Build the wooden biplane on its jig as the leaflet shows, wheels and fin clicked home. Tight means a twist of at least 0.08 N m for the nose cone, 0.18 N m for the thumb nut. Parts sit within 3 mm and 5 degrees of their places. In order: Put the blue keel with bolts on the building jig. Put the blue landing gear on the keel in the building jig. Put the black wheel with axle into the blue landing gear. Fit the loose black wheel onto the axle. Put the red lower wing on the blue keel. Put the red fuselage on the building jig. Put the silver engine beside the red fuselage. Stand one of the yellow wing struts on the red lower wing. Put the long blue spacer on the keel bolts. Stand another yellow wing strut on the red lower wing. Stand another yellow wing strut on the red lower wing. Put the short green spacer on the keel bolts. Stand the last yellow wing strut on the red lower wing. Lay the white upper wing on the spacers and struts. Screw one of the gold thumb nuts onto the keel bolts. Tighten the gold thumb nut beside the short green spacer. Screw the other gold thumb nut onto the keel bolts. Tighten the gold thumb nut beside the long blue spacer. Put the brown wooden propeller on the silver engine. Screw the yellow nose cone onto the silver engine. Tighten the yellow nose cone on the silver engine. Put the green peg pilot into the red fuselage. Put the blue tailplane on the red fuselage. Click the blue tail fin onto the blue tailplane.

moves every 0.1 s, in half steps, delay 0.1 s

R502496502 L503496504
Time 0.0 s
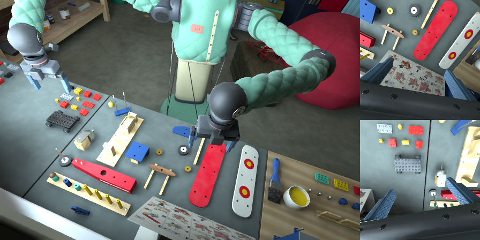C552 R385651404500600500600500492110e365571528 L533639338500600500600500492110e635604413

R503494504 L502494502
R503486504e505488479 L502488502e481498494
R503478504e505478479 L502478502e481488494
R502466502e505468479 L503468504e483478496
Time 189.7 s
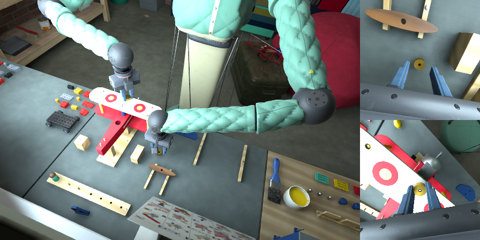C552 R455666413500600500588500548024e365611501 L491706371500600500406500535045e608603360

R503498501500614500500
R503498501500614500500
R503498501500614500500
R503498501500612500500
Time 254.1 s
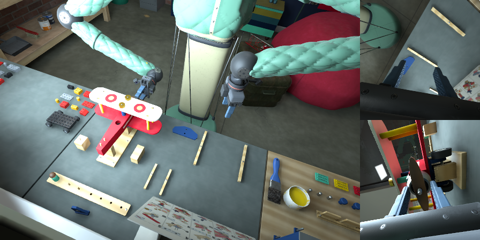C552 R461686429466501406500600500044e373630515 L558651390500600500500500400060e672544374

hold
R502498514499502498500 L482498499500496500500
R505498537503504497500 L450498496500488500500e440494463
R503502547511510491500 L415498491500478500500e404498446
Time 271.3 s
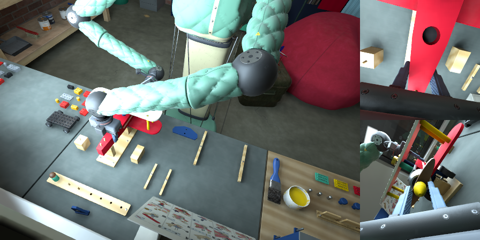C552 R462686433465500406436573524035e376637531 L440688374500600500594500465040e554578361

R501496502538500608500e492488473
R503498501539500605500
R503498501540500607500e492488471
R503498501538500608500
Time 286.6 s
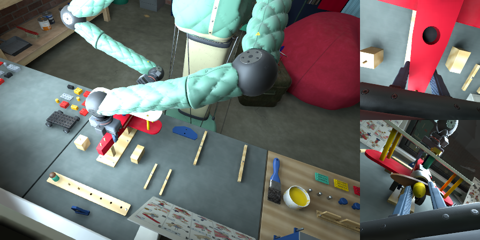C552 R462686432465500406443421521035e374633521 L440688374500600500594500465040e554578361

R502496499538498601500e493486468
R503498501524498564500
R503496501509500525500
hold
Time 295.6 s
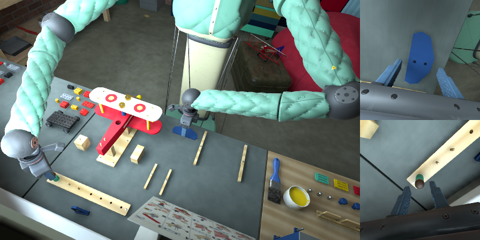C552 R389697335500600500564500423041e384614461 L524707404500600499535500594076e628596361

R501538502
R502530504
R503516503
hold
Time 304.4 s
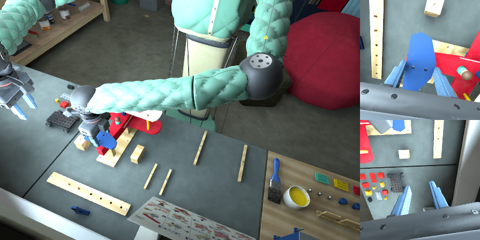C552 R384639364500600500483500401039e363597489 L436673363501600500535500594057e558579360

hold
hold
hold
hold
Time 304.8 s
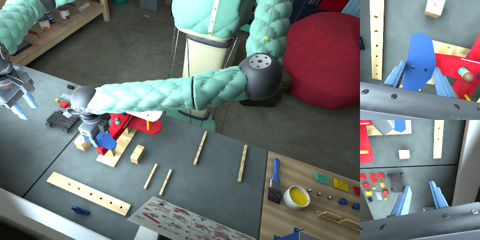C552 R385638364500600499483499401039e363597489 L436674363500600500535500594057e558579360

R501498502
hold
hold
hold
L505502502
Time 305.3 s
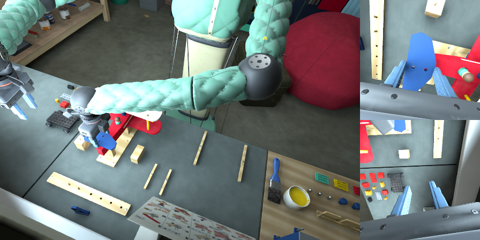C552 R384639364500600500483500401039e363597489 L436674363500600500535500594057e558579360

L503508503
L503510503
L503508501
L503506501
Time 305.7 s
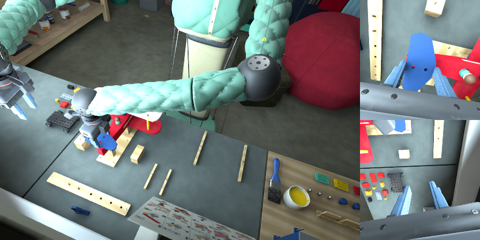C552 R384639364500600500483500401039e363597489 L436676363500600500535500594057e558580360

L503504501
L503502503
hold
hold
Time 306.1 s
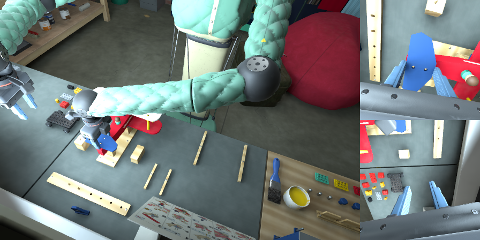C552 R384639364500600500483500401039e363597489 L436677363500600500535500594057e558581361

L503496501
hold
L503502501
L503508501
L503512501
L501508502
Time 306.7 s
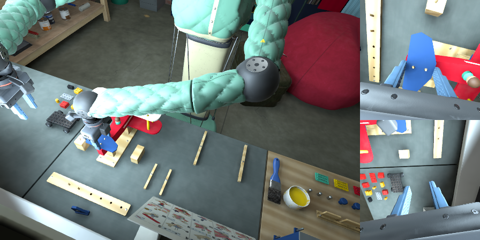C552 R384639364500600499483499401039e363597489 L436679363500600500535500594057e557582361

L502504504
hold
hold
hold
R503496501500500500487 L503496501500500500517
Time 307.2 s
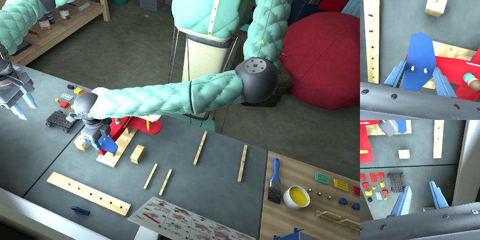C552 R384639364500600499483499401039e363597489 L436680363500600500535500594057e557583361

hold
hold
hold
hold
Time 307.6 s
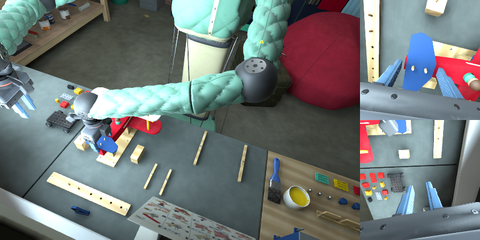C552 R384639364500600500483500401026e363597489 L436680363500600500535500594074e557583361

hold
R511508491 L512484503
R526528469 L527460506
R541550445e537528429 L553446507
R550562430e547532417 L584450512
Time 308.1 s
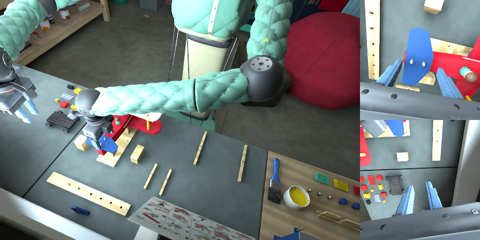C552 R387643360500600500484500401026e364599486 L440675364500600500535500594074e560581360

R554566424 L606458517
R556570423 L615460520
R553568427 L611460519
R553570427 L608460523
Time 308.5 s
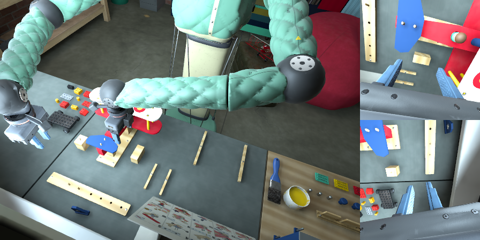C552 R397657344500600500483500401026e373605471 L460667367500600499535501594074e578574354

R554572424 L610460522
R553572422e581526406 L614460520e598474494
R553570422e585520404 L604464518e588476497
R554568424 L585468515e572480501
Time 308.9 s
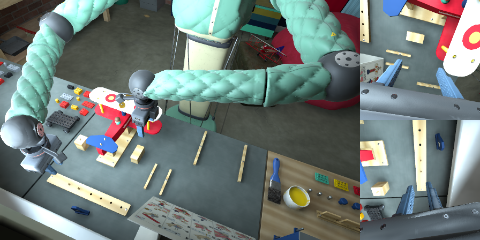C552 R408673328500600500483500401026e386611456 L482659371500600499535501594074e600568352

R554568424 L558480512
R553570422 L529488507
R548564429
R540554441
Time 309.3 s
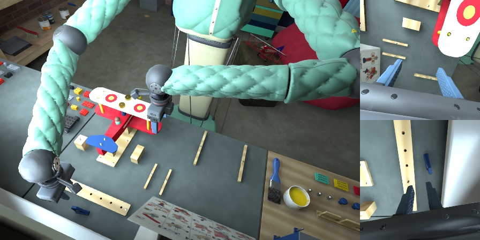C552 R418688312500600500483500401026e402615440 L492656372500600500535500594074e611564352

R527534462499502503500 L499498503
R513512485
R503498501498500501500
hold
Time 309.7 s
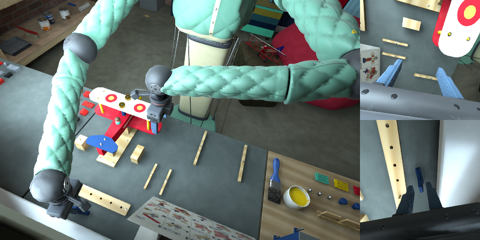C552 R423694305499600500483500402026e414616431 L492656372500600500535500594074e611564352

hold
hold
hold
R503496501 L500500500
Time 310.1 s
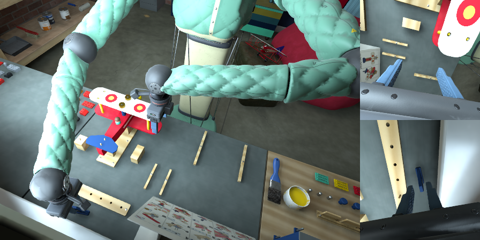C552 R423694305500600500483500401026e414616431 L492656372500600500535500594074e611564352

hold
hold
hold
R500520504
R498544505
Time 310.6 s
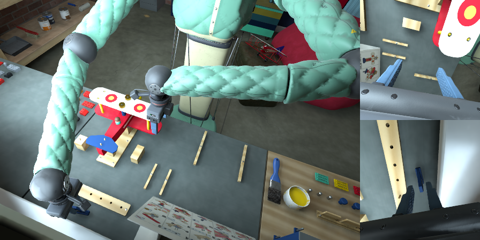C552 R423694305500600500483500401026e414616431 L492656372500600500535500594074e611564352

R500560504
R498556501
R503546503
R500532504
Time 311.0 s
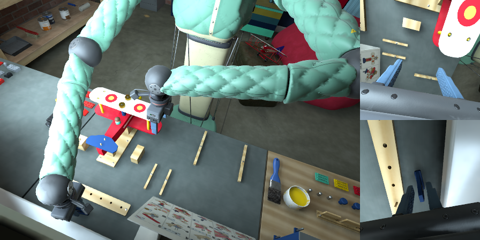C552 R423705305500600500483500401026e419620430 L492656372500600500535500594074e611564352

R500514504
hold
hold
R502496504500498500474
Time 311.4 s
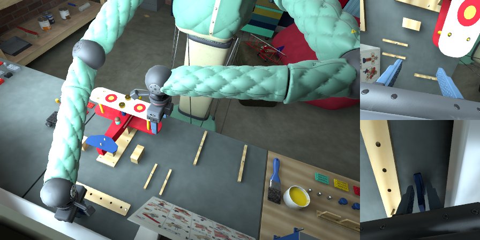C552 R423710305500600500483500401026e421621429 L492656372500600500535500594074e611564352

hold
R503496501500500500500
R501494502e530486474
hold
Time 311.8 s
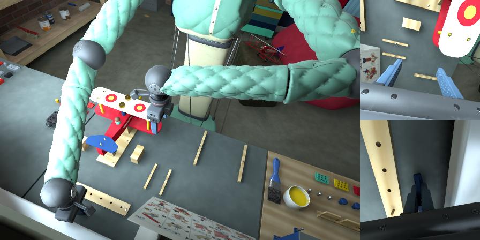C552 R423710305500600500484500401007e422621429 L492656372500600500535500594074e611564352

hold
R502490504
R502464506
R501434508500498500500
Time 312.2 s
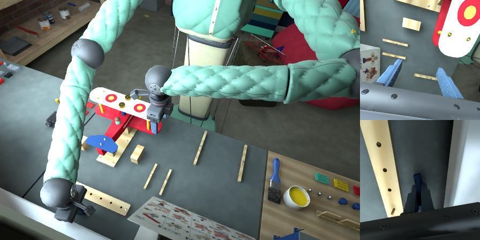C552 R423709305500600500483500401007e421620429 L492656372500600500535500594074e611564352

R504424520500486500500
R508430534500472500500
R509436546500462500500
R511436550501460497500e458484525
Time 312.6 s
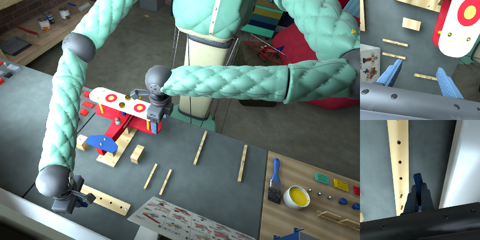C552 R424695310499600499496499400007e411618434 L492656372500600500535500594074e611564352

R512438552501458497500e459480522
R511436550502458499500
R513438549502460499500 L501498502
R513436551502458499500
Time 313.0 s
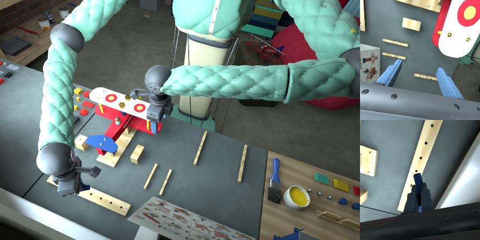C552 R426683320500600499525500403007e399615443 L492656372500600500535500594074e611564352

R513438551500458500500
R512442552500458500500
R513452551502460499500
R515460555502460499500e475482517
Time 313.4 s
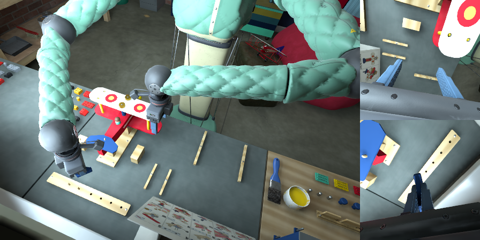C552 R428671330500600499552499415007e390611451 L492656372500600500535500594074e611564352

R518470566502458499500
R518476575500458500500
R519486579500458500500
R518494575502460499500
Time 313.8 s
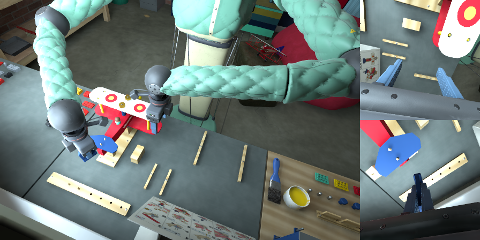C552 R431666343500600499574500433007e382608459 L492656372500600500535500594074e611565352

R519506573503460501500
R519514568503460501500e482500530
R517520558500466500500e487500525
R511520545500474500500
